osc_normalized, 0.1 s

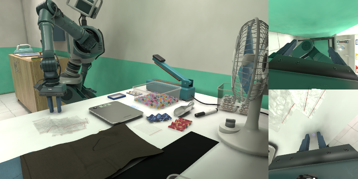R -107 -617 765, 1 0 -100, -97 26 -1, 26. L 78 343 513, 80 -57 -18, -8 -41 91, 110. Base. Camera 86 -1528 1103, 19 94 -27, 98 -20 -1

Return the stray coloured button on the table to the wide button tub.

[0.001, 0.000, -0.011, 0.000, 0.000, 0.000, 0.52, 0.000, 0.000, 0.000, 0.000, 0.000, 0.000, -1.00, 0.000, 0.000, 0.000]
